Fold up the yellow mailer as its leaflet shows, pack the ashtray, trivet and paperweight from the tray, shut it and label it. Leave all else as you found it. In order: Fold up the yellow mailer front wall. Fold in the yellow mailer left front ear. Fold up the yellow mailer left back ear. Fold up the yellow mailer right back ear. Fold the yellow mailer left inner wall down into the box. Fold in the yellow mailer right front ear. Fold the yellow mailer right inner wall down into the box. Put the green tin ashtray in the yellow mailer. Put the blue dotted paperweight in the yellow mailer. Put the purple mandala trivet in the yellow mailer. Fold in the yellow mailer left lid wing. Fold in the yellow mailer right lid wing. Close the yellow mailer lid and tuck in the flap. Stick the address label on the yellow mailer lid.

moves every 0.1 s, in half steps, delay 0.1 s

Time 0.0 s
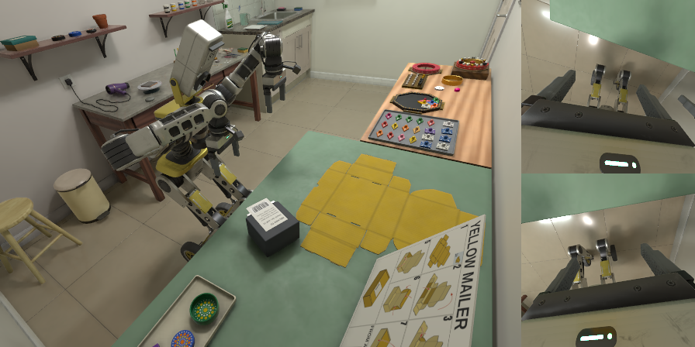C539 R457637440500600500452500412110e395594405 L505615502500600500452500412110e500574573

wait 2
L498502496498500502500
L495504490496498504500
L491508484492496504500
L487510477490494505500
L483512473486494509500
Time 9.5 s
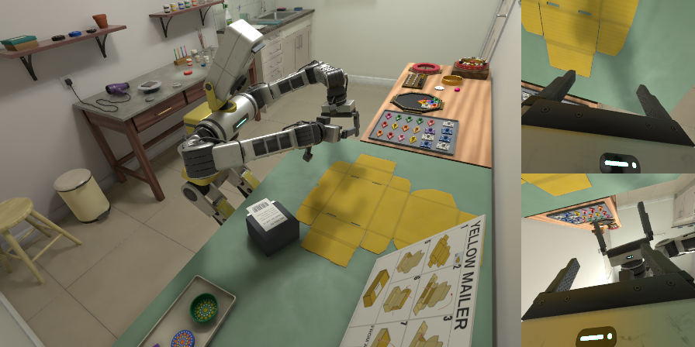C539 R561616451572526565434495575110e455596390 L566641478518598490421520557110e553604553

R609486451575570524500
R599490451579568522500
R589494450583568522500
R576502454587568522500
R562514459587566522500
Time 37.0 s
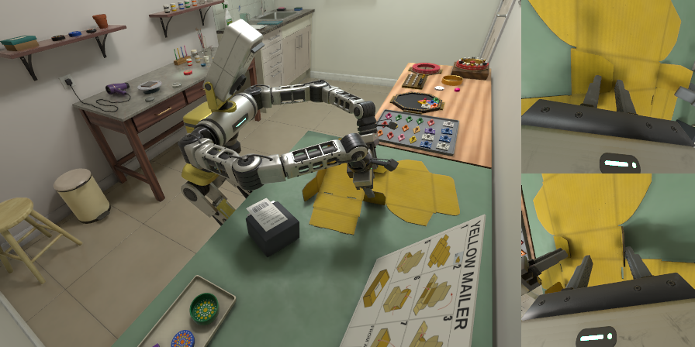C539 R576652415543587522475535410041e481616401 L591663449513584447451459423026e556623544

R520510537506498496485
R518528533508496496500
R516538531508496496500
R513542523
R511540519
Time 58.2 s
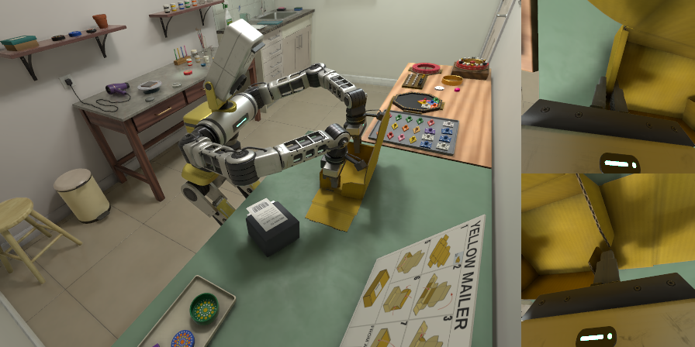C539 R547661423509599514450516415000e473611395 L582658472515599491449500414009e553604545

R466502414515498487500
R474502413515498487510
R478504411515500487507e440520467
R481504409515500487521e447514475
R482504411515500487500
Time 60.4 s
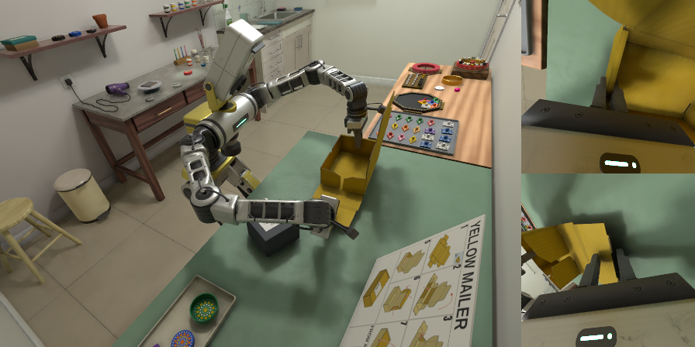C539 R540663393534576556462565434030e451626382 L582652472515598492449500414009e552601545

R505496512 L500528500
R507488510 L500550500
R509478512492500504500 L500540498
R509468516484500509500 L498516498
R513462525475500515500
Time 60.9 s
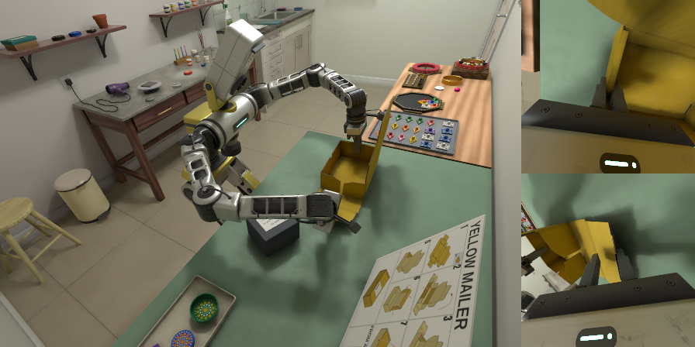C539 R541660395533579552460562432030e453623383 L582658472515598492449501414009e553604545

R517462529471500519500
R518462533469500520500
R520462537467500518500
R524462543465500514500e550444539
R528460547467500510500e550442545
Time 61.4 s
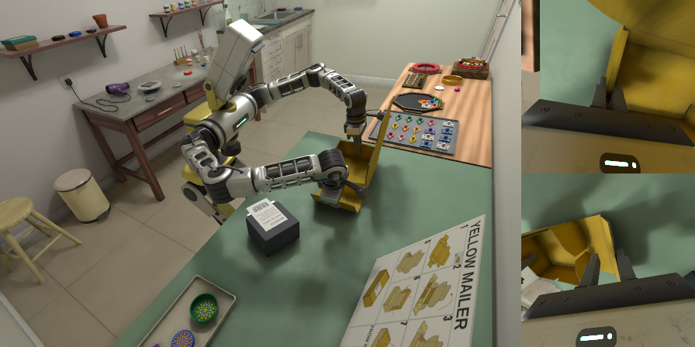C539 R545650403519594528452534419030e465610390 L582658472515598492449501414009e553604545

R535458554472500505500
R541458562478502497500
R547464570486502491500
R550472575491500490500
R550486575491500490500
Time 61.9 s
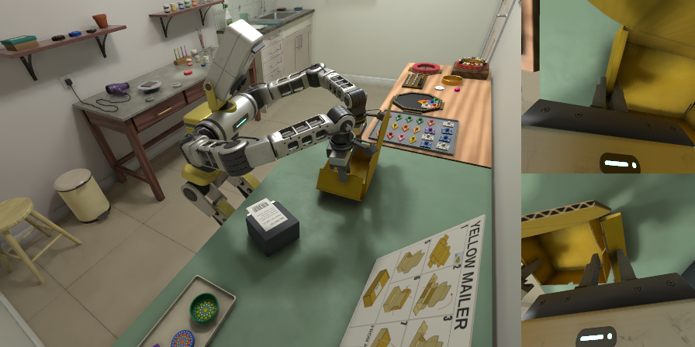C539 R555639419520598508451517414030e477601402 L582658472515598492450500413009e553604545

R549498571491500490500
R543514558489500489500e528492537
R534528544486502491500
R525542527484504491500
R517552517482504493500
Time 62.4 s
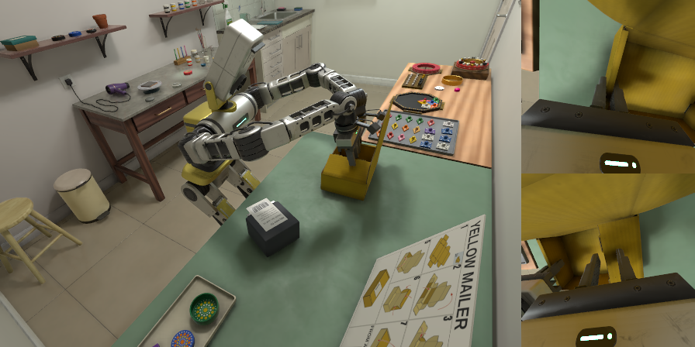C539 R566642434527596497452511413030e485600411 L582658472515598492450500413009e553604545

R512556507482504497500
R504558498482504503492
R499558490482506507500
R493558484482508509476e515512517
R485556471483506511500e506510506
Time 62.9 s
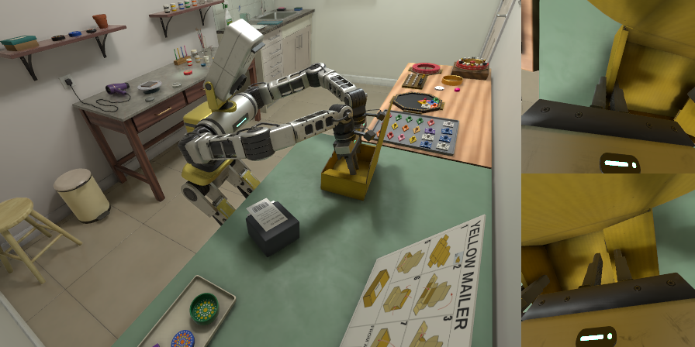C539 R568656434525594478448495415007e489603415 L582658472515598491450500413009e553604545

R478550463486506509500
R478534463488506509500
R482518467490506507500
R484504469
R482498465496502502500
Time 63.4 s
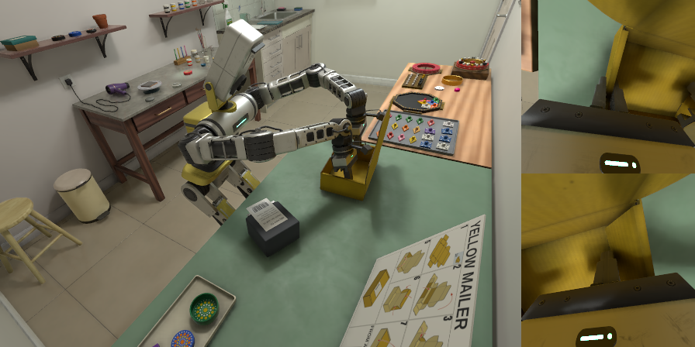C539 R563665427517593467444481419000e488605414 L582658471515598491449500414009e553604545

R482494461494500496500
R486494463492500492500
R491496476494502494500
R497498488
hold
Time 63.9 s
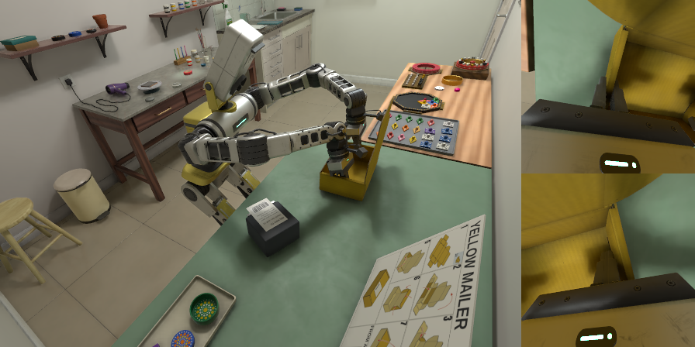C539 R559664422521591465444482419000e484603409 L581658470514598490449498414009e553604545

hold
R500498492489502487500
R502500494481502473500e488482493
R500500494480502469500
R500502494482502469500
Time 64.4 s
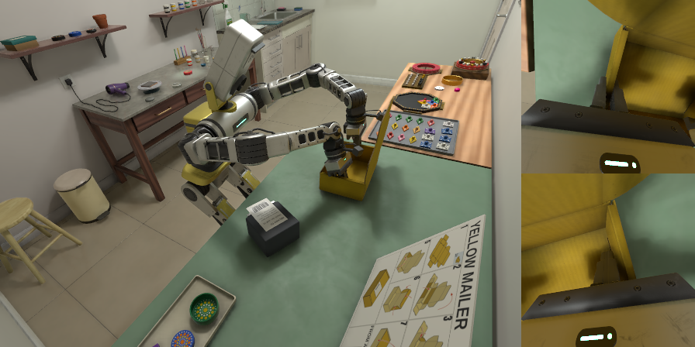C539 R560664422532585458442482421000e482601408 L581658470515598490449499414009e553604545

R500516494487502479500
R498532496
R496536496
hold
R496534496
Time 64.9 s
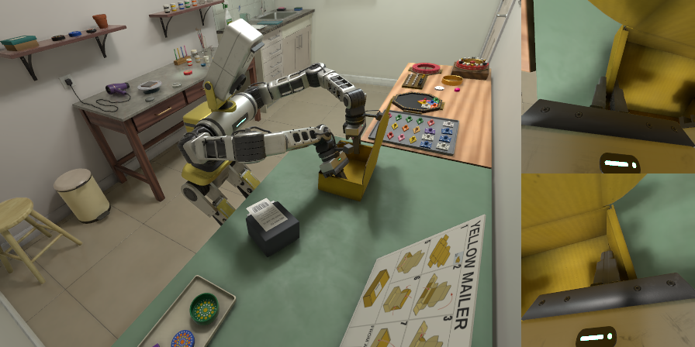C539 R560664422540578452440483422000e482601407 L581658471515598491448500415009e553604545

hold
R498528498
R504506506500502498500
R509478514504500502500e503484514
R515446519514496505500
R511424515524492509500
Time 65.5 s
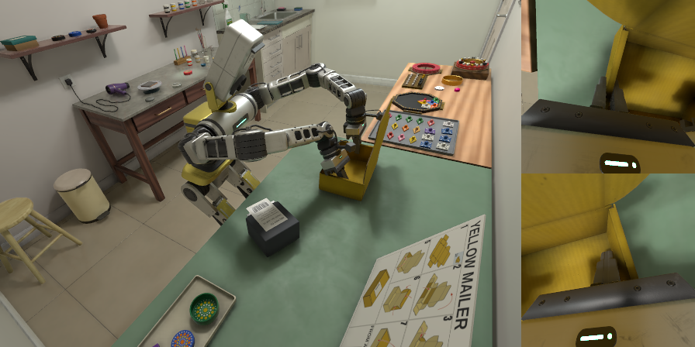C539 R561659424536582457441484421000e482598409 L582658471515598491449500414009e553604545

R495422514525492513500
R479428511523494513500
R462440496521494515500
R451458474521496515500
R446478455521496515500e454498458
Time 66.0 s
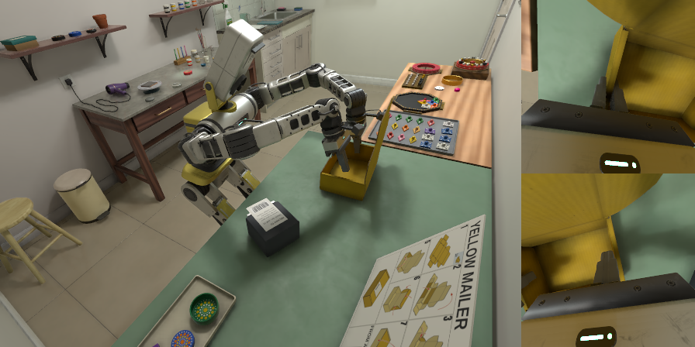C539 R554642424527594478447495415000e475595403 L582658471515598491449500414009e553604545

R448492451519496515500
R468500466511498511500
hold
hold
R500502500500500500500
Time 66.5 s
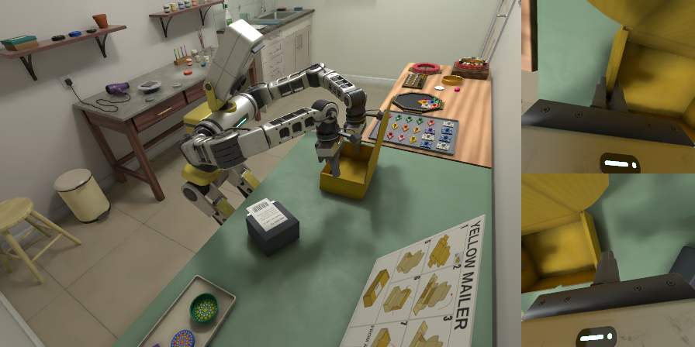C539 R547640417520597487449499414000e469595398 L582658471515598491449500414009e553604545

hold
hold
R502500500
R502494500e500492500 L502502500e500492500
R502482500e500480500 L502490500e500480500
R500470500e500468500 L502474502e500468500
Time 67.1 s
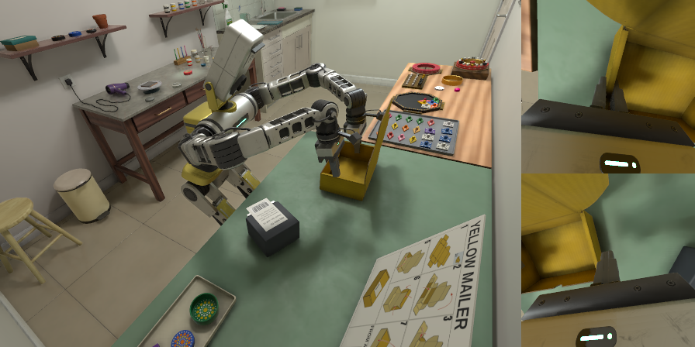C539 R547640417520597488449500414000e469594398 L582658471515598491449500414009e553602545

R500458500e500460500 L500458500e500460500
R500450500e500454502 L500446500e500454500
R500448500e500454502 L500446500e500454500
R500454500e500458500 L500452500e500456500
R500458500e500458500 L500458500e500458500
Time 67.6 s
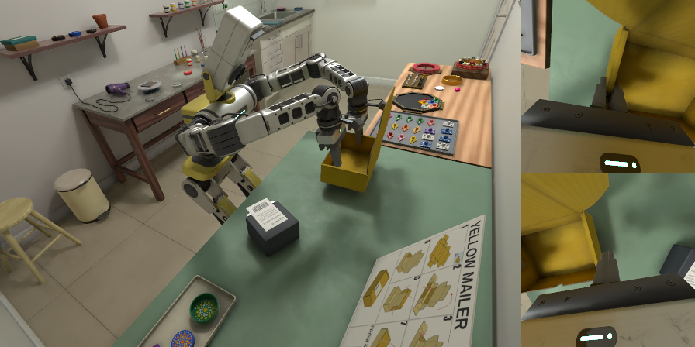C539 R547628417520597487449500414000e469584398 L582647472515598491449500414009e553593545

R500460500e500458500 L500460500e500458500
R500458500e500458500 L500460500e500458502
R500458500e500458500 L500458500e500458502
R500460500e500460500 L500458500e500460500
R500464500e500462500 L500462500e500462502
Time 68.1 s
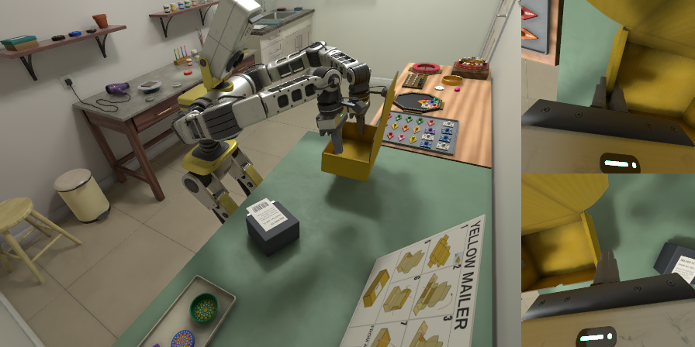C539 R547616417520597487449500414000e469571398 L582634472515598491449500414009e553579545

R500464500e500462498 L500464500e500464502
R500460500e500460500 L500460500e500460502
R500460500e500460500 L500460500e500460500
R500462500e500462500 L500462500e500462500
R500466500e500464498 L500466500e502464502
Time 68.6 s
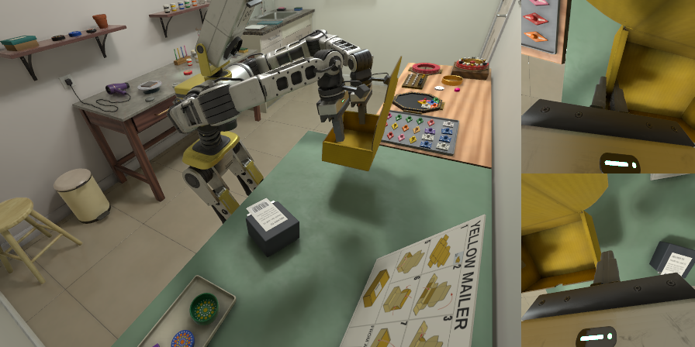C539 R547605417520597487449500414000e469560398 L582624472515598491449500414009e553569545

R500474500e500464496 L500472500e502466502
R500486500 L500484500e502478502
L500496500
hold
hold
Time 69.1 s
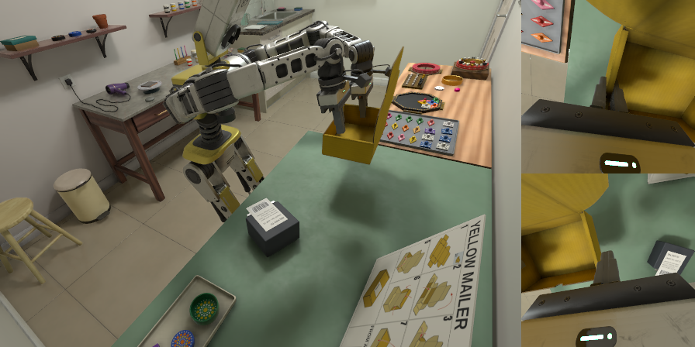C539 R547601417520597487449500414000e469555398 L582619472515598491449500414009e553564545

hold
hold
B496500502
B488500506
B477500511
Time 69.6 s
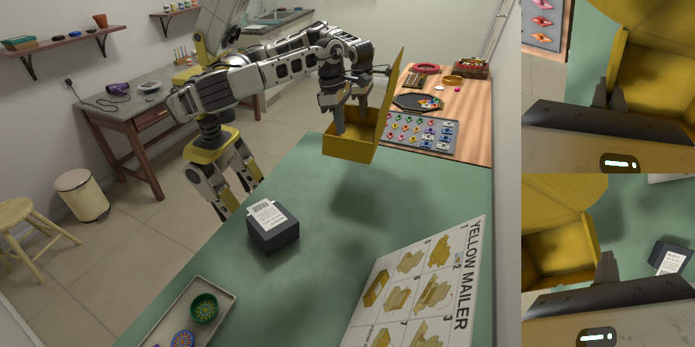C539 R547601417520597488449500414000e468555399 L582619472515599492450500414009e551564547

B465499517
B455499523
L498498502 B447499527
B440499530
R500498502 B436498532
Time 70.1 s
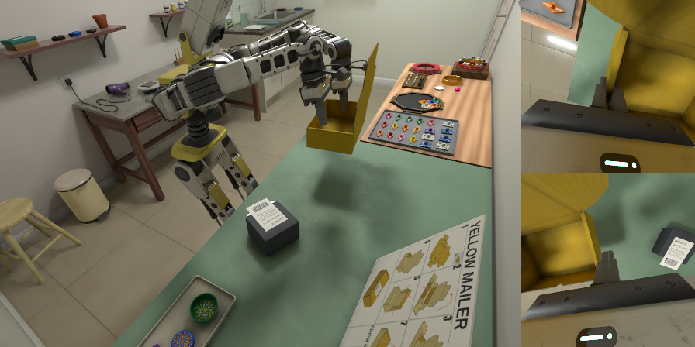C539 R533601436521597489456500410000e455555412 L564619493516598493456500410009e526564567

B434498534
L498498500 B434498534
B435498533
B439498530
B445498527
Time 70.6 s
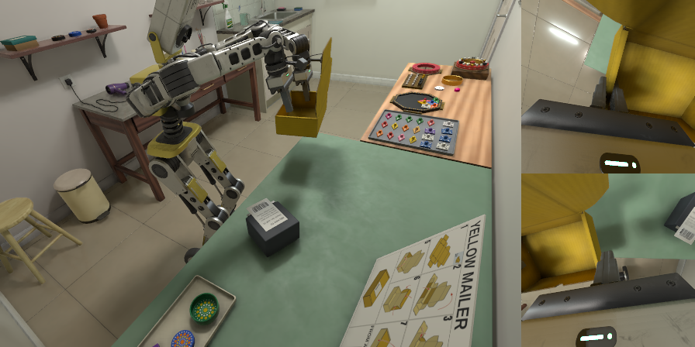C539 R510601463523597492468499405000e435555430 L533619524517598495468500405009e486564592

B453499524
R502502498 B463499520
B473500514
R502502496 B485500508
B497500501
